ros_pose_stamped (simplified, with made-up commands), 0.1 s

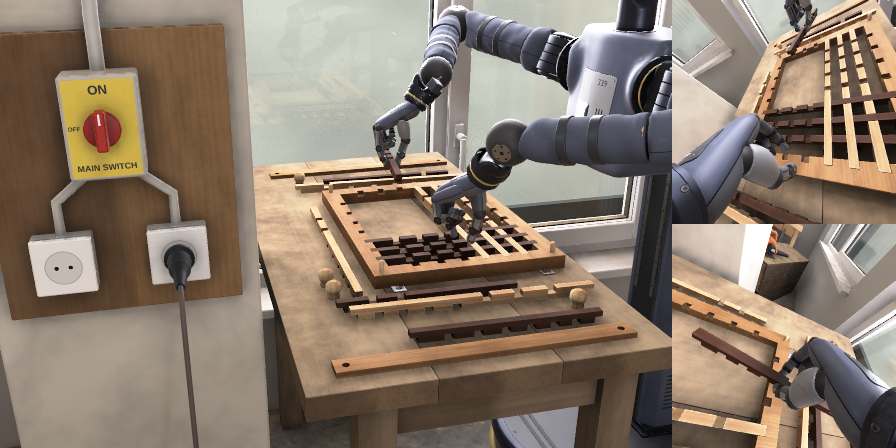R 486 -211 94, 3 17 -99, 98 -17 0, 2, tips 15 34 124, 16 58 125, 7 45 62, -10 43 56, -22 42 51. L 473 205 81, -8 -5 -100, -54 84 0, 11, tips 16 -29 124, 15 -65 126, 7 -43 74, -10 -41 65, -21 -40 59. Base. Camera 932 1355 587, -18 -91 -37, -98 20 -2
right_pose: {position: {x: 0.4862, y: -0.2110, z: 0.0941}, orientation: {x: -0.763, y: -0.641, z: -0.066, w: 0.055}}
right_gripper: {position: 0.0024}
right_thumb: {thumb_x: 0.0153, thumb_y: 0.0342, thumb_z: 0.1242}
right_index: {index_x: 0.0158, index_y: 0.0580, index_z: 0.1250}
right_middle: {middle_x: 0.0067, middle_y: 0.0453, middle_z: 0.0624}
right_ring: {ring_x: -0.0100, ring_y: 0.0429, ring_z: 0.0559}
right_little: {little_x: -0.0218, little_y: 0.0418, little_z: 0.0505}
left_pose: {position: {x: 0.4726, y: 0.2053, z: 0.0815}, orientation: {x: 0.281, y: -0.958, z: 0.014, w: 0.046}}
left_gripper: {position: 0.0106}
left_thumb: {thumb_x: 0.0155, thumb_y: -0.0287, thumb_z: 0.1243}
left_index: {index_x: 0.0154, index_y: -0.0651, index_z: 0.1257}
left_middle: {middle_x: 0.0065, middle_y: -0.0434, middle_z: 0.0742}
left_ring: {ring_x: -0.0100, ring_y: -0.0406, ring_z: 0.0653}
left_little: {little_x: -0.0211, little_y: -0.0397, little_z: 0.0590}
base: {forward: 0.0000, left: 0.0000, turn_left: 0.000}

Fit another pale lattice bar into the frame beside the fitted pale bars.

right_pose: {position: {x: 0.4872, y: -0.1775, z: 0.0940}, orientation: {x: -0.680, y: -0.728, z: -0.061, w: 0.066}}
right_gripper: {position: 0.0004}
right_thumb: {thumb_x: 0.0170, thumb_y: 0.0484, thumb_z: 0.1197}
right_index: {index_x: 0.0181, index_y: 0.0450, index_z: 0.1202}
right_middle: {middle_x: 0.0067, middle_y: 0.0454, middle_z: 0.0624}
right_ring: {ring_x: -0.0102, ring_y: 0.0431, ring_z: 0.0558}
right_little: {little_x: -0.0211, little_y: 0.0410, little_z: 0.0512}
left_pose: {position: {x: 0.4844, y: 0.2545, z: 0.0804}, orientation: {x: 0.160, y: -0.987, z: 0.003, w: 0.027}}
left_gripper: {position: 0.0110}
left_thumb: {thumb_x: 0.0155, thumb_y: -0.0288, thumb_z: 0.1243}
left_index: {index_x: 0.0154, index_y: -0.0647, index_z: 0.1256}
left_middle: {middle_x: 0.0064, middle_y: -0.0436, middle_z: 0.0737}
left_ring: {ring_x: -0.0101, ring_y: -0.0401, ring_z: 0.0656}
left_little: {little_x: -0.0210, little_y: -0.0392, little_z: 0.0595}
